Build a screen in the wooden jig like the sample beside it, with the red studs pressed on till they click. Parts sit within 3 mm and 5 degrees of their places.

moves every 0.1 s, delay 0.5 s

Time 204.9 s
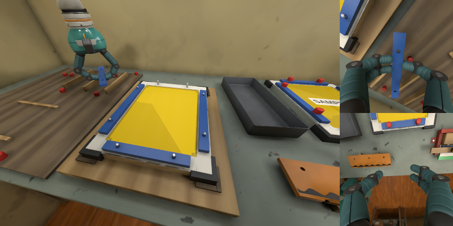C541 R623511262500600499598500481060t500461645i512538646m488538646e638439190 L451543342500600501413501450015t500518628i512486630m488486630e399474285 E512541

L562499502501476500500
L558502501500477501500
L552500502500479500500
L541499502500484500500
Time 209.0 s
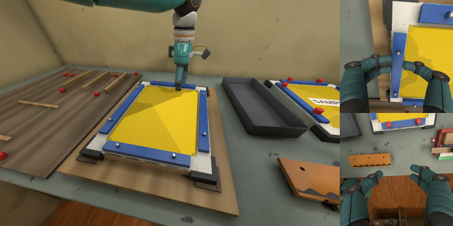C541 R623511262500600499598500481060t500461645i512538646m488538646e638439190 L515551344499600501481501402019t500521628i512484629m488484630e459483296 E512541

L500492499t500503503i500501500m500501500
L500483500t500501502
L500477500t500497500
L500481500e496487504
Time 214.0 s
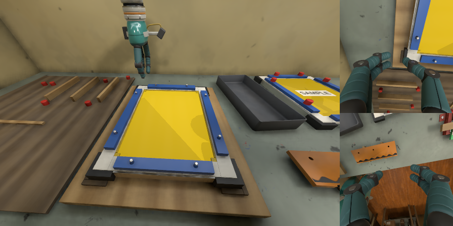C541 R623511262500600500598500481060t500461645i512538646m488538646e638439190 L482540352500600502497502400025t500522645i512480647m488480647e430478298 E512541

B502520479
B501515484
B501510489
hold
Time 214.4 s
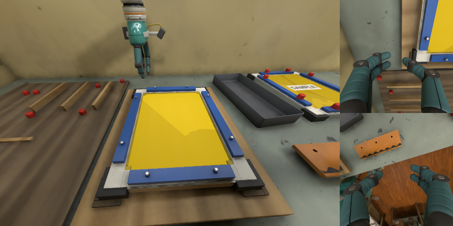C541 R623511262500600500598500481060t500461645i512538646m488538646e638439190 L482540352500600501497501400025t500522645i512480647m488480647e430478298 E512541

hold
hold
hold
hold
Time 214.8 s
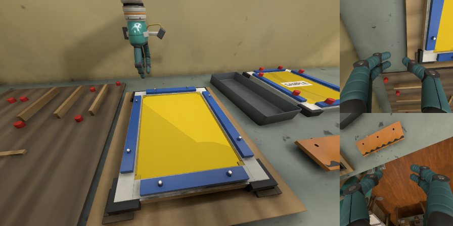C541 R623511262500600499598500481060t500461645i512538646m488538646e638439190 L482540352500600501497501400025t500522645i512480647m488480647e430478298 E512541

hold
hold
hold
L495500501500499500500
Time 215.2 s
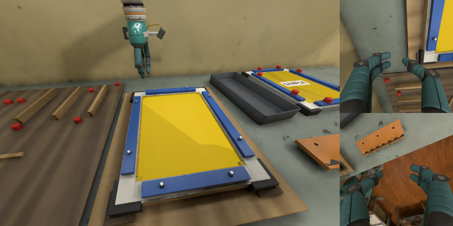C541 R623511262500600499598500481060t500461645i512538646m488538646e637439190 L482540352500600501497501400025t500522645i512480647m488480647e430478298 E512541

L488501503500498500500
L473503508500496500500
L459506512500494500500
L449509514500493500500
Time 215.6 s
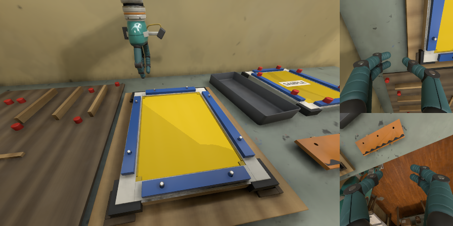C541 R623511262500600499598500481060t500461645i512538646m488538646e638439190 L482540352500600501497501400025t500522645i512480647m488480647e430478298 E512541

L448511514500493500500
L456511512500494500500
L467510509500495500500
L480508506
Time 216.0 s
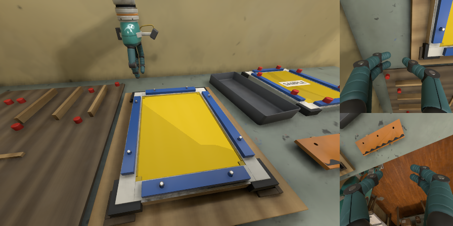C541 R623511262500600499598500481060t500461645i512538646m488538646e638439190 L473541355500600502502502400025t500522645i512480647m488480647e427478297 E512541

L490506503
hold
hold
hold
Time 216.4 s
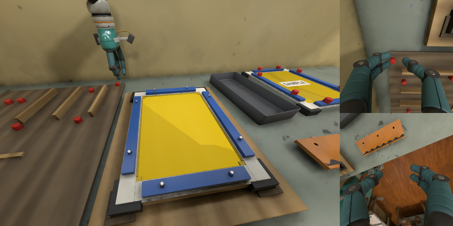C541 R623511262500600499598500481060t500461645i512538646m488538646e638439190 L453545360500600501511501401025t500522645i512480647m488480647e419479294 E512541

L500500500500499500500
L500501500
L499505499
L498510499
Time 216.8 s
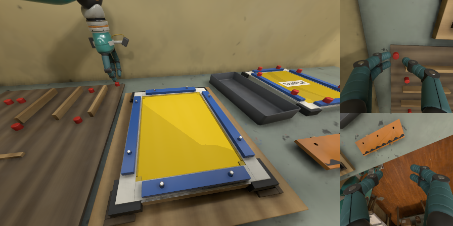C541 R623511262500600499598500481060t500461645i512538646m488538646e638439190 L449547361500600501513501401025t500522645i512480647m488480647e417480294 E512541

L498513499
L499513499
L500512500
L500509500t500496500i500504500m500504500
L500506500t500495500i500505500m500505500
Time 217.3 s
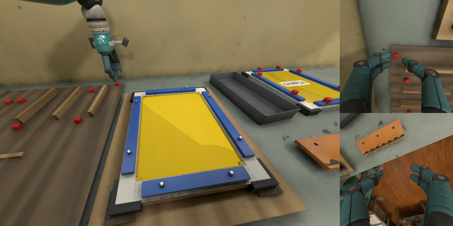C541 R623511262500600499598500481060t500461645i512538646m488538646e638439190 L449548361500600501514501401025t500522645i512480647m488480647e417481294 E512541

L500503500t500495500i500505500m500505500
L500502500t500495500i500505500m500505500
Lt500495500i500505500m500505500
Lt500497499i500502499m500503499
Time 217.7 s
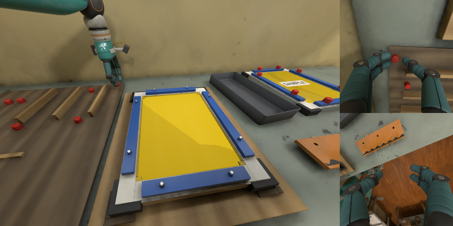C541 R623511262500600499598500481060t500461645i512538646m488538646e638439190 L449554361500600501514501401025t500522645i512480647m488480647e418483293 E512541

Lt500489495i500508496m500509496
Lt500482491i500513494m500515493
hold
L500499500t500482492i500512495m500515494e498496501
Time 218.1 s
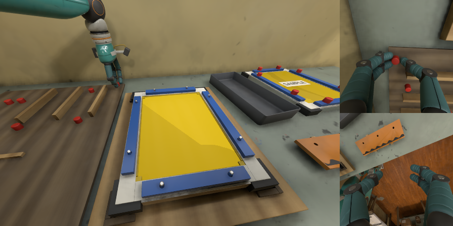C541 R623511262500600499598500481060t500461645i512538646m488538646e638439190 L449555361500600501513501401014t500516645i512485647m488485647e418484293 E512541

L502492499i500512495e497492501
L507483498501501500500
L519473493501505500500t500484492
L533470487500509500500
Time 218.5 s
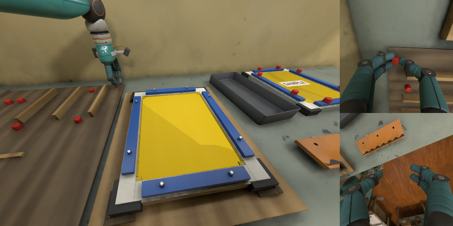C541 R623511262500600499598500481060t500461645i512538646m488538646e638439190 L449555361500600501513501401008t500513644i512489645m488488646e418484293 E512541

L546473484499513500500t500485493i500511496
L552481482499515500500m500514494
L555491480499515500500t500486493i500510496
L555497480500515500500
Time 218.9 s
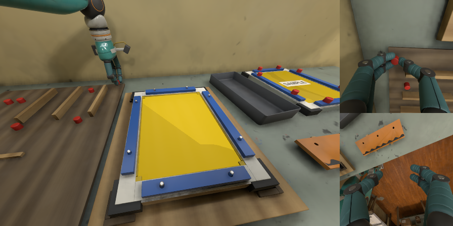C541 R622511262500600499598500481060t500461645i512538646m488538646e638439190 L450552360500600502513502401006t500512644i512489645m488488646e417482293 E512541

L555500480500515500500e530500506
L555500480500515500500e533499506
L555500480500515500500e536500505
L554502480499515500500
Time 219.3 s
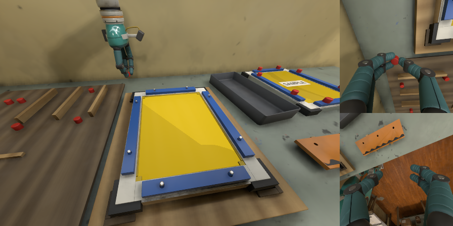C541 R623511262500600499598500481060t500461645i512538646m488538646e638439190 L468541354500600502495502400007t500512644i512489645m488488646e421478295 E512541

L551500482500514499500
L545500484500513500500
L535500488500510500500
L525500491500507500500t500487494m500513494
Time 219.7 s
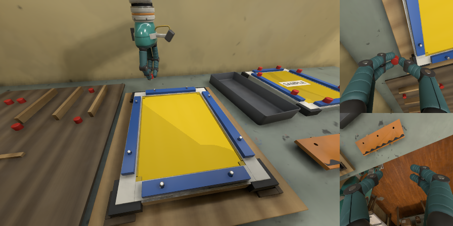C541 R623511262500600499598500481060t500461645i512538646m488538646e638439190 L491540346500600502473502404007t500512644i512489645m488488646e433478298 E512541

L513501495
L505502498500502499500
L501502500
L500502500500500500500
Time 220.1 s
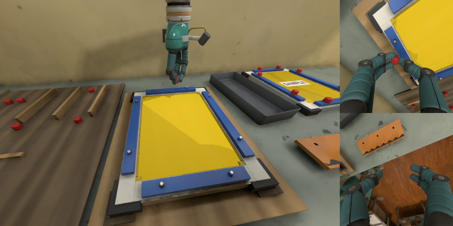C541 R623511262500600499598500481060t500461645i512538646m488538646e638439190 L513540338501600501454501411007t500512644i512489645m488488646e449479298 E512541

hold
hold
hold
L499502500
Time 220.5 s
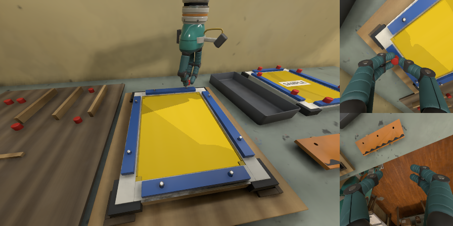C541 R623511262500600499598500481060t500461645i512538646m488538646e638439190 L520541335501600501448501415007t500512644i512489645m488488646e455479298 E512541

L499504500
L499504500
L500503500
L500504500
L500505500
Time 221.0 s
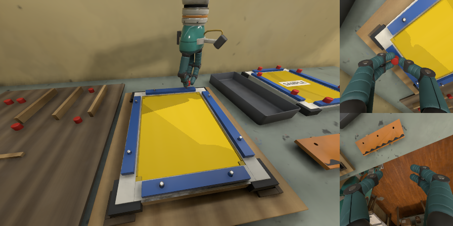C541 R623511262500600499598500481060t500461645i512538646m488538646e638439190 L520541335501600501448501415007t500512644i512489645m488488646e455479298 E512541

hold
Lt500486493m500514494
hold
hold
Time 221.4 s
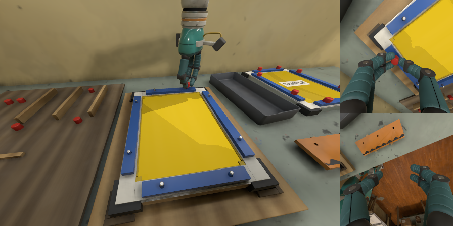C541 R623511262500600499598500481060t500461645i512538646m488538646e638439190 L520543335501600501448501415007t500512644i512489645m488488646e455480298 E512541

Lt500492497i500505498m500507497
Lt500500501i500501500m500501500
Lt500501500i500498500m500499500
L500501500t500502499i500497500m500497500
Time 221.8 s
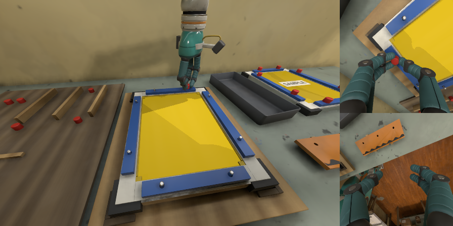C541 R623511262500600499598500481060t500461645i512538646m488538646e638439190 L520544335501600501448501415007t500512644i512489645m488488646e455481297 E512541

L500501500t500503499i500496500m500496500
Lt500505500i500493501m500494500
Lt500505501i500493501m500494500
Lm500496500
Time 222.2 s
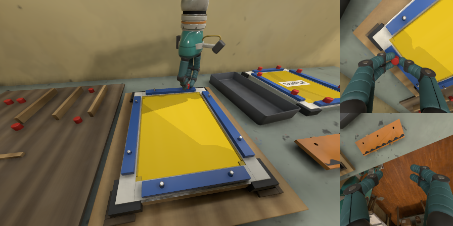C541 R623511262500600499598500481060t500461645i512538646m488538646e638439190 L520544335501600501448501415008t500513645i512489645m488488646e455481297 E512541

hold
Lt500501500
Lt500501500
L500501500
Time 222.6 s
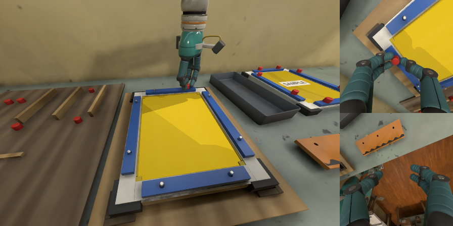C541 R623511262500600499598500481060t500461645i512538646m488538646e638439190 L520544335501600501448501415016t500517645i512485646m488484646e455481297 E512541

L500499500
L500493500
L502489503
L504490507499500501500
L507494510
L508497512
L507500510
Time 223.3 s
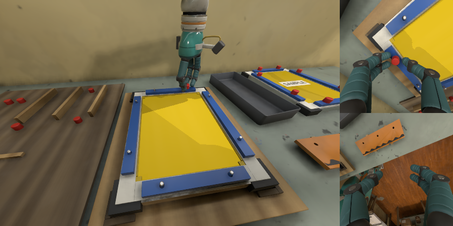C541 R623511262500600499598500481060t500461645i512538646m488538646e638439190 L520544335501600501448501415024t500521645i512480646m488480646e455481297 E512541

L503502505
L500504502
L499506501
L499509499
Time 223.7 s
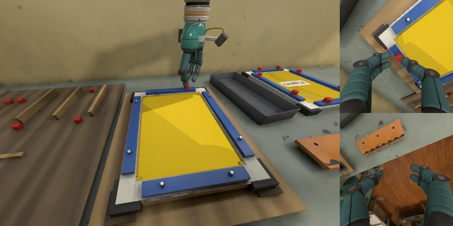C541 R623511262500600499598500481060t500461645i512538646m488538646e638439190 L522540338500600500448500415024t500521645i512480646m488480646e459478297 E512541

L499513499t500501501
L499516499
L498518500t500503502
L498519500t500504503
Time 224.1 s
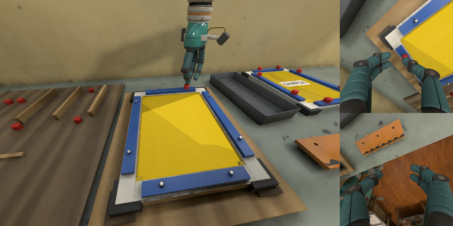C541 R623511262500600499598500481060t500461645i512538646m488538646e638439190 L523540341500600500448500415024t500521645i512480646m488480646e463478297 E512541

Lt500506503
Lt500507504
Lt500508505
Lt500509506
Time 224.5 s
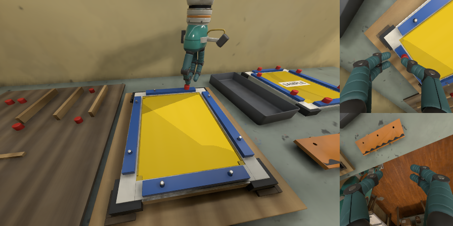C541 R623511262500600499598500481060t500461645i512538646m488538646e638439190 L523541340500600500448500415022t500519644i512480646m488480646e464478297 E512541

L499514502501499499500t500510506
L499508502t500511506
L496503501t500511506
L491499501t500511505e484497504
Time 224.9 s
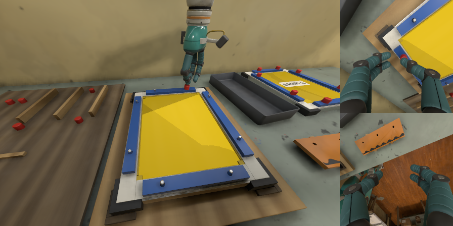C540 R623512262500600499598500481060t500461645i512538646m488538646e638439191 L523542340499600499447499415021t500517642i512480646m488480646e464479297 E512541

L476497502501498500500t500511504
L457498503501495500500t500509502
L444499504501494499500t500498498
L436501505500494499500t500493496
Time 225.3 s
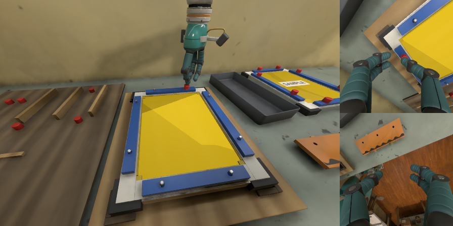C541 R623511262500600499598500481060t500461645i512538646m488538646e638439191 L523541340500600499448499415022t500519645i512480646m488480646e464478297 E512541

L433502505500493500500t500493497
L432501505500493500500e443497491
L432501505500493500500e446495488
L431501506500493500500e450495485
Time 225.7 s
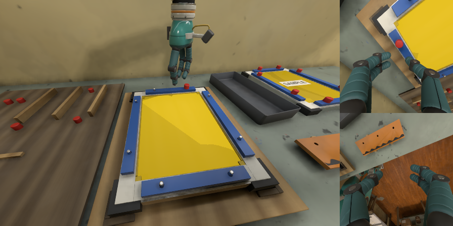C541 R623511262500600500598500481060t500461645i512538646m488538646e638439190 L510539341500600500452500412032t500529649i512480646m488480646e452478299 E512541

L431503505499493500500e454496483
L432501506499493500500e458494481
L433503505500493500500e463495481
L436506505500493500500e467496481
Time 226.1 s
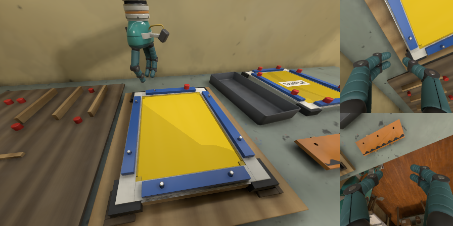C541 R623511262500600500598500481060t500461645i512538646m488538646e638439190 L482539343500600501461501408025t500522646i512480646m488480646e426478297 E512541

L444511504500494501500e475498484
L456516503500495500500
L470515503500497500500
L483513502
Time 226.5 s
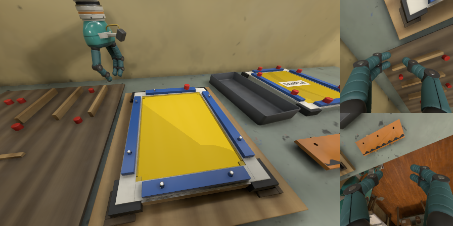C541 R623511262500600500598500481060t500461645i512538646m488538646e638439190 L452540345501600501471501404025t500522646i512480646m488480646e406476289 E512541

L494509500
L498505500
L500502500
hold
